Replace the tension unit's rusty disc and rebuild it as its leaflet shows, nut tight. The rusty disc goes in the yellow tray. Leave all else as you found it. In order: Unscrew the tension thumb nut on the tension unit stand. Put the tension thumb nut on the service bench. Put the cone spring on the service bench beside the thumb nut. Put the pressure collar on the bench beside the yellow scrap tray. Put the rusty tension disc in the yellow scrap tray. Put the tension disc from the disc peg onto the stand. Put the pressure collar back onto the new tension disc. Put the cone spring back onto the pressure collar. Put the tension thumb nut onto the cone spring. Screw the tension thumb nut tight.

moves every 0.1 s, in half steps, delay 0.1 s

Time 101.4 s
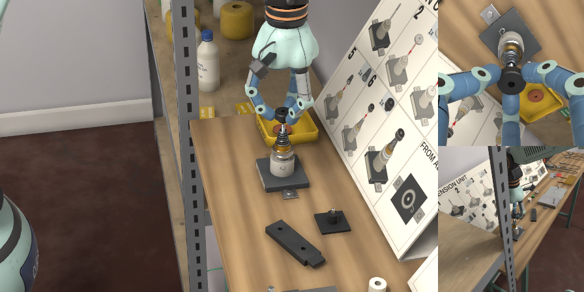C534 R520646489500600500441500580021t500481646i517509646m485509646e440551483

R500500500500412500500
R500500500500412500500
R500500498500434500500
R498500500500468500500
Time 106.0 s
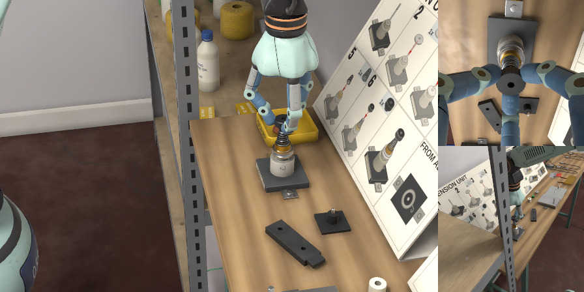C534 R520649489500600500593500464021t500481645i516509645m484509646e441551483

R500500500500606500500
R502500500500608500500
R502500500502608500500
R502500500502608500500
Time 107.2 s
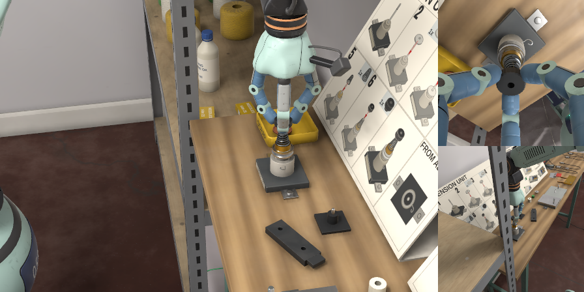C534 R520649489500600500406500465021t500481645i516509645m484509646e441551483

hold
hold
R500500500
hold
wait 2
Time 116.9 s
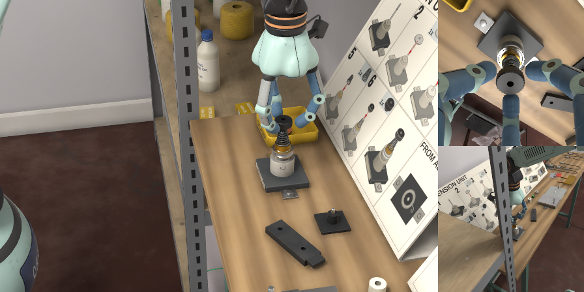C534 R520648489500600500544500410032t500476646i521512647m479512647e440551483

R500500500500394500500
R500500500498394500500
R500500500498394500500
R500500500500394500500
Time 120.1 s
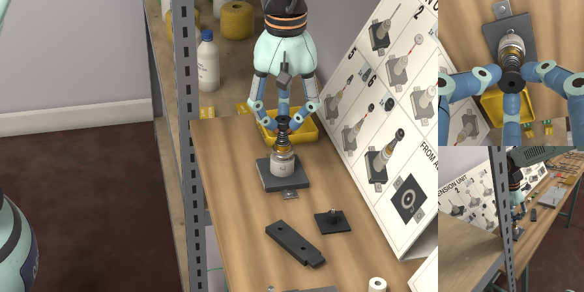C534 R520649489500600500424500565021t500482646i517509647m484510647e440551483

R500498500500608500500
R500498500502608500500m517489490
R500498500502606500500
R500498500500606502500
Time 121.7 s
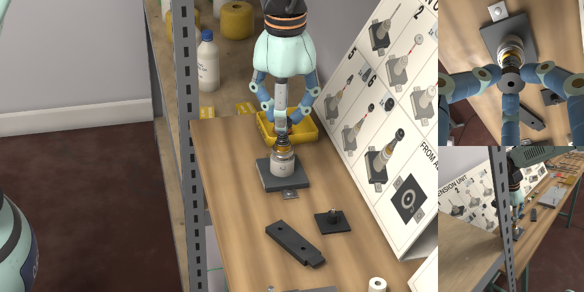C534 R520649489500600500570500429021t500482646i516509646m484509646e440551483

R500498500500606500500
R500498500500608500500
R500498500500606500500
R500498500502608500500
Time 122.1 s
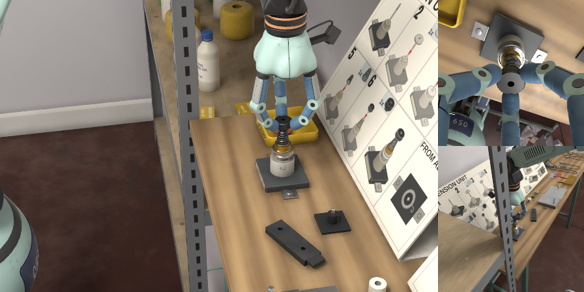C534 R520649489500600500507500400021t500482646i516509646m484509646e441551483

R500498500502606500500
R500498500500606500500
R500498500500608500500
R500498500500600500500
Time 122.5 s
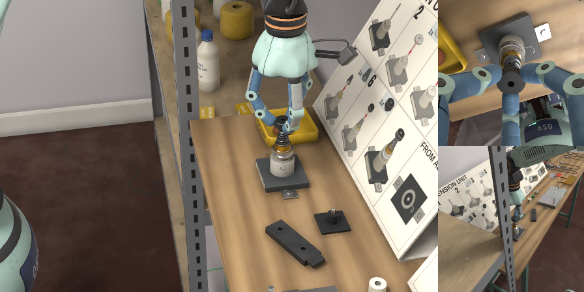C534 R520649489500600500426500433021t500482646i516509646m484509646e441551483

R500498500500562500500
R500498500500520500500
hold
hold
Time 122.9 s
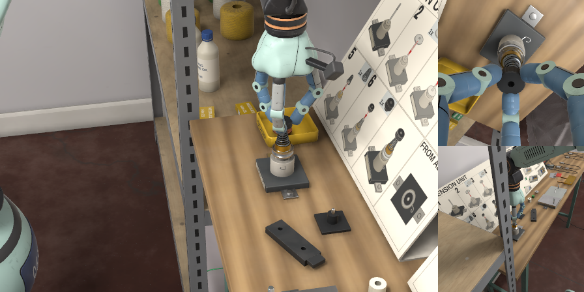C534 R520649489500600500403500475021t500482646i516509646m484509646e441551483

hold
hold
R500496500
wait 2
R500496500500498500500t500509496i486493493m513492493
R500496500500492500500t500503499i495498498m505497498
R500496500500476500500t500499500i501501500m499500500
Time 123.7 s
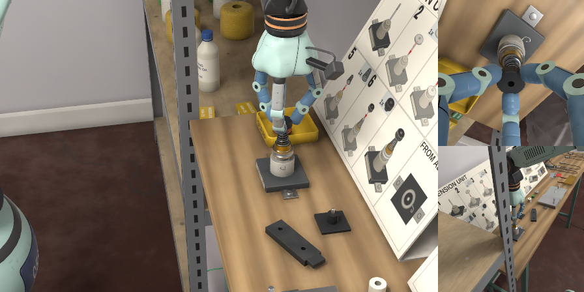C534 R520649489500600500404500473021t500482646i516509646m483509647e441551483

R500496500500454500500t500497500i503502500m498502500
R500498500500426500500t500496500i503501500m497502500
R500500500500404500500
R500502500500394500500t500499500
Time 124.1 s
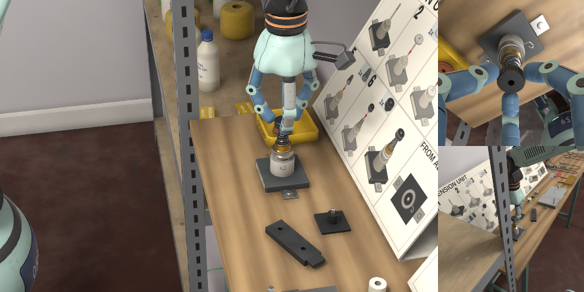C534 R520648489500600500423500436028t500478646i519511647m480511647e441551483

R500500500500392500500t500499500i502501500m499501500
R500500500500394500500
R500500500500392498500
R500500500500392498500
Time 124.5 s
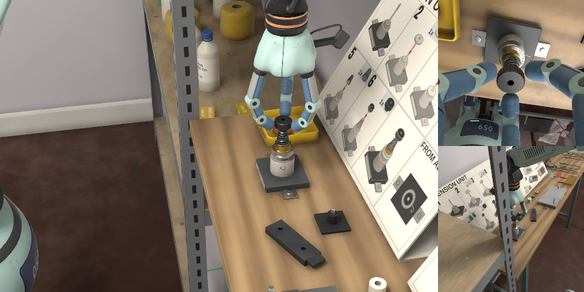C534 R520648489500600500484500401031t500477646i520512647m479511647e441551483

R500500500500390500500
R500502500500392500500
R500502500500394500500
R500500500498394500500
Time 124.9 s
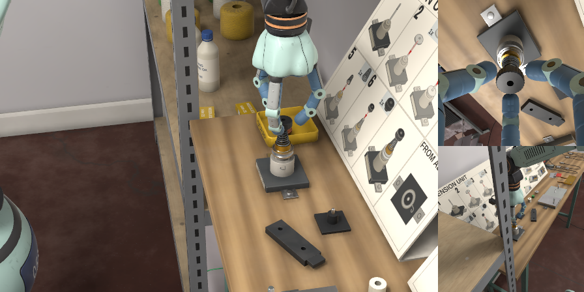C534 R520648489500600500569500427032t500476646i521512647m479512647e440551483

R500500500498392500500
R500500500500390500500
R500500500500390500500
R500500500500394500500
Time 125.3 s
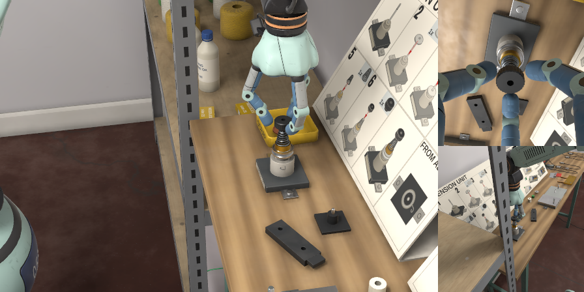C534 R520648489500600500600500500032t500476646i521512647m479512647e441551483

R500500500500394500500
R500500500500394500500
R500500500500394500500
R500500500500392498500
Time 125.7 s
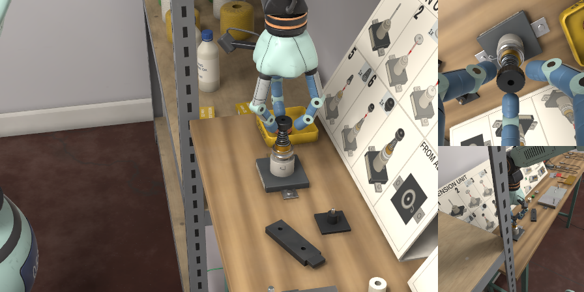C534 R520648489500600500576500565032t500476646i521512647m479512647e441551483

R500500500500392498500
R500500500498392500500
R500500500498394500500
R500500500500394500500
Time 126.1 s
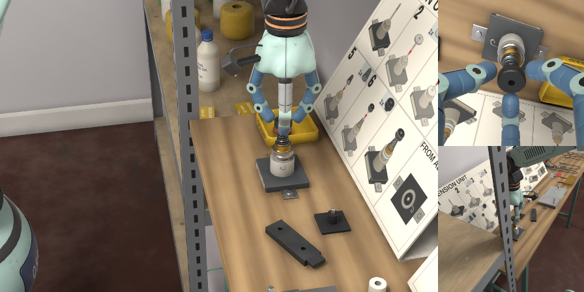C534 R520648489500600500494500600032t500476646i521512647m479512647e441551483

R500500500500392500500
R500500500500392498500
R500500500500394498500
R498500500500394500500
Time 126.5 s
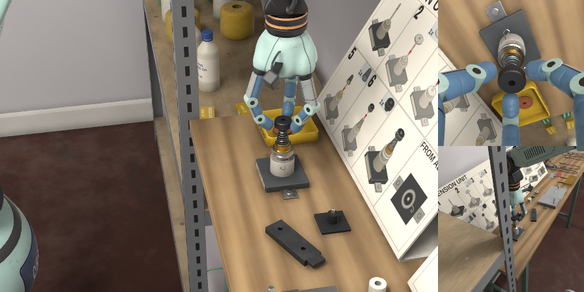C534 R520648489500600500424500565032t500476646i521512647m479512647e441551483

R500500500498400500500
R500500500500436500500
hold
hold
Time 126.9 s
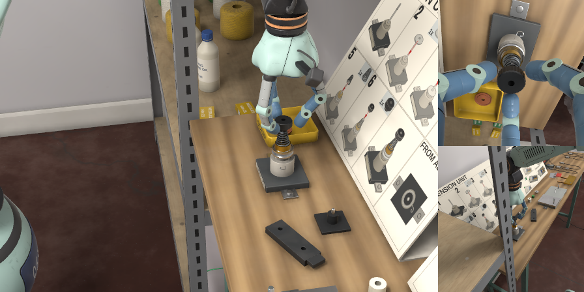C534 R520648489499600500401499512032t500476646i521512647m479512647e441551483

hold
hold
hold
R500502500
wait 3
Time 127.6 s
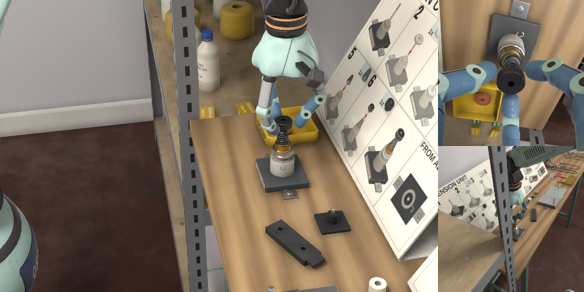C534 R520649489500600500401499512032t500476646i521512647m479512647e441551483

R500500500500502500500t500504501i495497500m505497500
R500500500500504500500
R500500500500506500500t500505500m506497500
R500500500500512500500t500506500i495497500
R500500500500528500500t500504498i495497498m506497497
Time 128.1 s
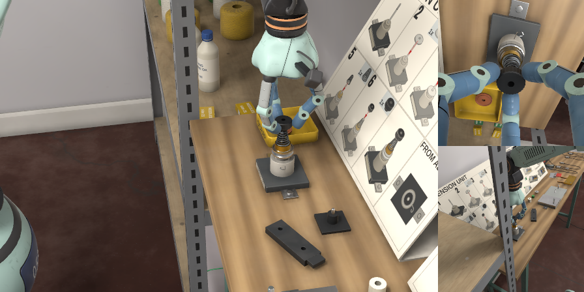C534 R520649489500600500401499515025t500480647i518510647m482510648e441551483

R500500500500548500500t500509496i488494494m512493493
R500502500500574500500t500513493i483491490m517489490
R500500500500596500500i484492491m516490491
R500500500500604500500t500513493i482492490m517489490
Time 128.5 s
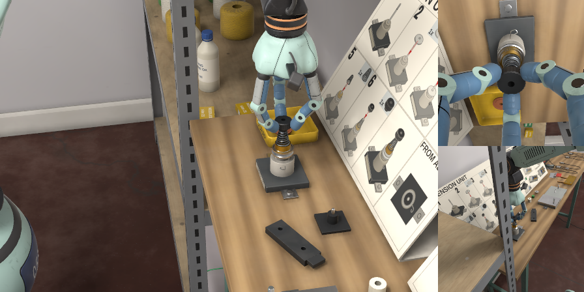C534 R520649489500600500413500550021t500481647i517509647m484510647e441551483

R500500500500608500500t500514493m517488489
R500498500500608500500i482491490
R500498500500606500500t500513494
R500498500500606502500
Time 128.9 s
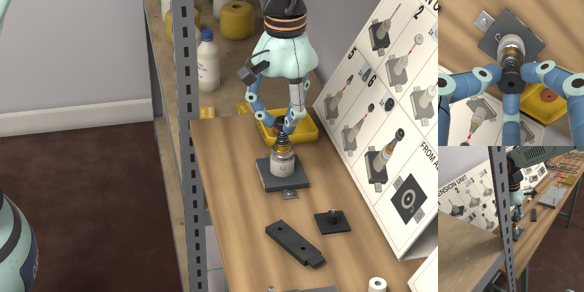C534 R520649489500600500474500597021t500482646i516509647m484509646e440551483

R500498500502608502500
R500498500502608500500
R500498500500606500500
R500498500500606500500i481492490m517488490
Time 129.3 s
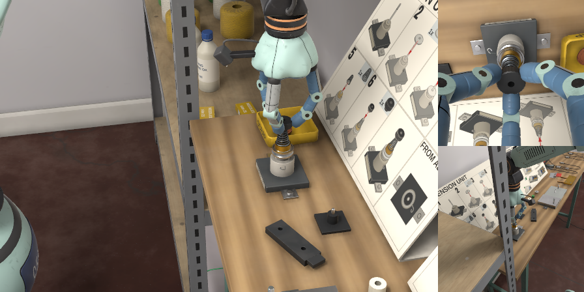C534 R520649489500600500553500585021t500482646i516509647m484509646e441551483

R500498500500606500500
R500498500500608500500
R500498500500606500500
R500498500502608500500
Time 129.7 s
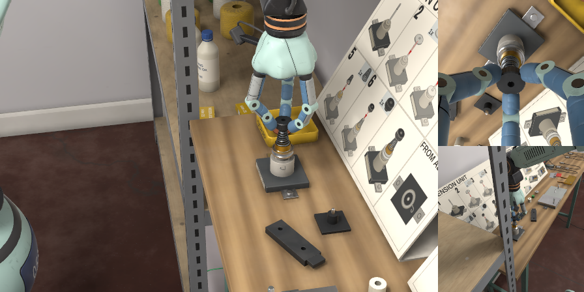C534 R520649489500600500598500522021t500482646i516509647m484509646e441551483

R500498500502606500500
R500498500500608500500
R500498500500608500500
R500498500500606500500
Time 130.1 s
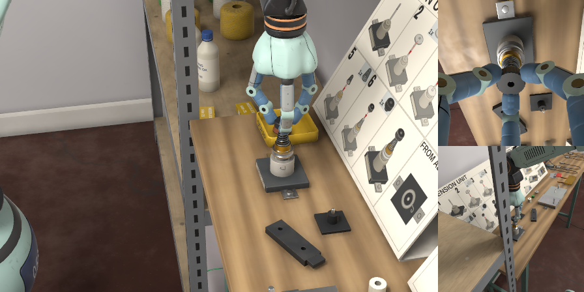C534 R520649489500600500583500444021t500482646i516509647m484509647e441551483

R500498500502608500500
R500498500502608500500
R500498500500608500500
R500498500500606500500
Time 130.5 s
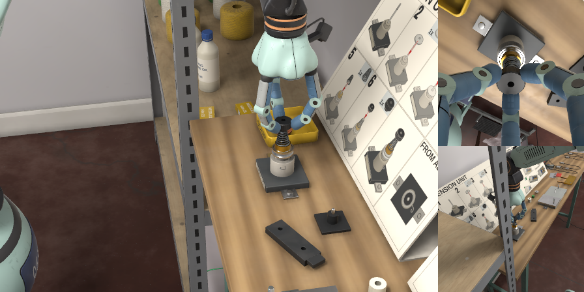C534 R520649489500600500517500401021t500482646i516509647m484509647e441551483

R500498500500606500500
R500498500500608500500
R500498500500606500500
R500498500502606500500
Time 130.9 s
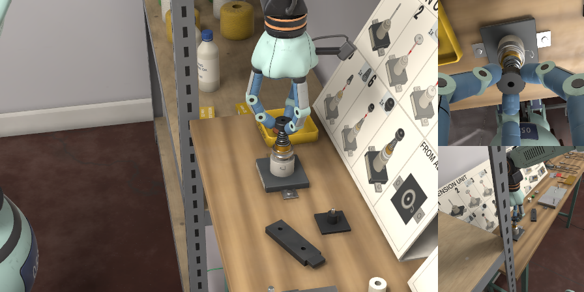C534 R520649489500600500449500414021t500482646i516509647m484509647e441551483

R500498500502598500500
R500498500500560500500
R500498500500524500500
hold
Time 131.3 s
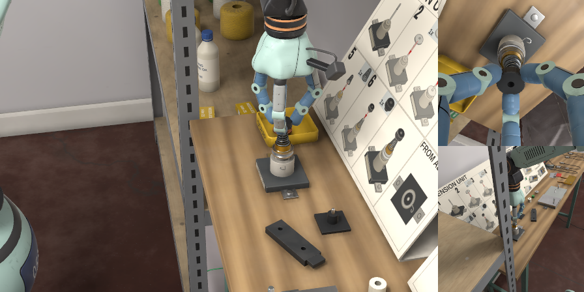C534 R520649489500600500404500472021t500482646i516509647m484509647e441551483

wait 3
R500496500
hold
hold
R500496500500498500500t500510496i485493493m513491493
R500496500500492500500t500503499i495498498m505497498
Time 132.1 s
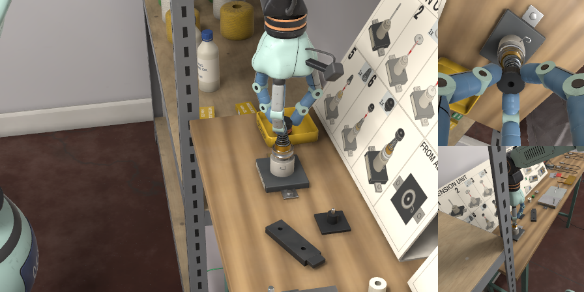C534 R520649489500600500403500474021t500482646i516509647m484509647e441551483

R500496500500474500500t500499500i501500500m499501500
R500498500500454500500t500497500i503501500m498502500
R500498500500426500500t500496499i504502499m497502499
R500500500500404500500
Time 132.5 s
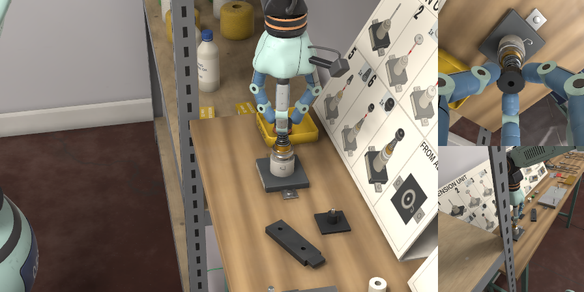C534 R520649489500600500408500461024t500480647i517511647m482510647e441551483

R500500500500394500500t500498500i502501500m498501500
R500500500500394500500i502501500m498501500
R500500500500392498500
R500502500500394498500t500499500
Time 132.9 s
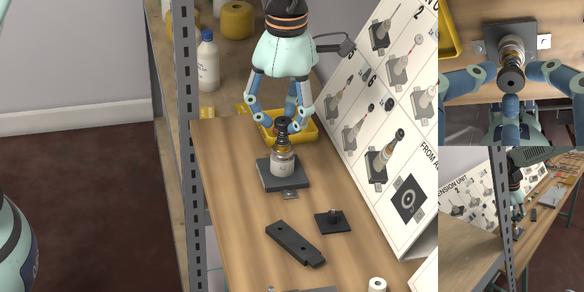C534 R520649489500600500456500410031t500476646i520512646m480511647e441551483

R500500500498392500500
R500500500498390500500
R500500500500392500500
R500500500500394500500
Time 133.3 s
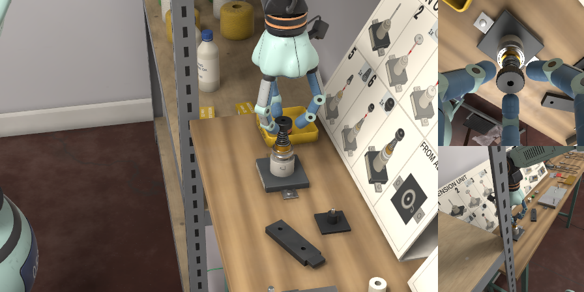C534 R520649489500600499535500406033t500476646i521512646m479512647e441551483

R500500500500392500500
R500502500500392500500
R500500500500394500500
R500500500500392500500
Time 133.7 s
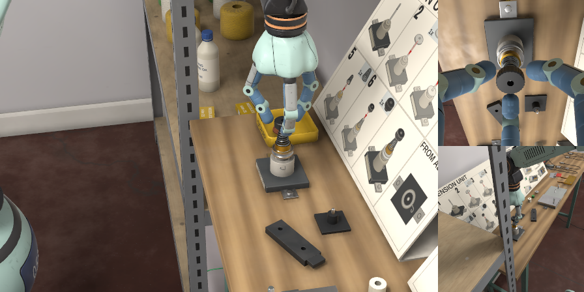C534 R520649489500600500595500470033t500475646i521512646m478512647e441551483

R500500500500392500500
R500500500500392500500
R500500500500392500500
R500500500500394498500
